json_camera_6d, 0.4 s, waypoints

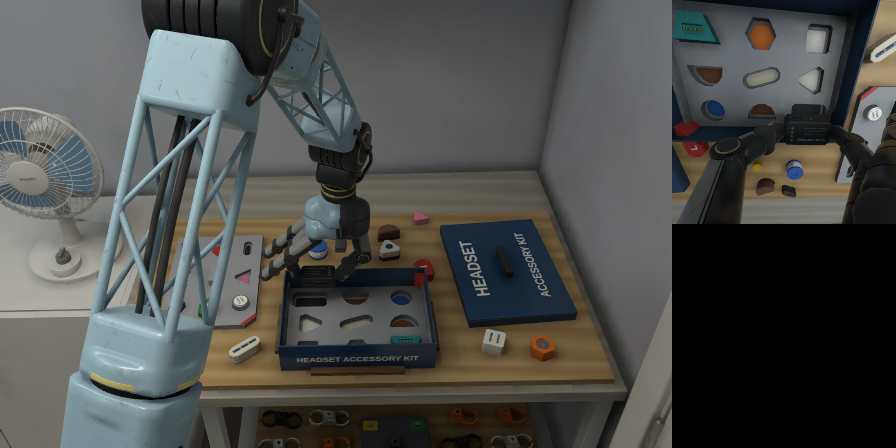R -1 86 1229, -3 78 63, -100 -2 -2, 59, tips 0 -11 175, 30 126 155, 0 72 177, -30 127 155. Base. Camera 943, -3 -78 -63
{"arm": {"position": [-0.001, 0.086, 1.229], "rotation": [0.003, 0.626, -0.780, -1.000, -0.021, -0.021], "gripper": 0.059, "thumb": [0.000, -0.011, 0.175], "index": [0.030, 0.126, 0.155], "middle": [0.000, 0.072, 0.177], "ring": [-0.030, 0.127, 0.155]}, "base": [0.000, 0.000, 0.000]}

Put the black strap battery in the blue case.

{"arm": {"position": [-0.001, 0.118, 1.255], "rotation": [0.002, 0.628, -0.778, -0.997, -0.059, -0.050], "gripper": 0.045, "thumb": [0.000, -0.004, 0.173], "index": [0.030, 0.125, 0.156], "middle": [0.000, 0.061, 0.178], "ring": [-0.030, 0.128, 0.154]}, "base": [0.000, 0.000, 0.000]}
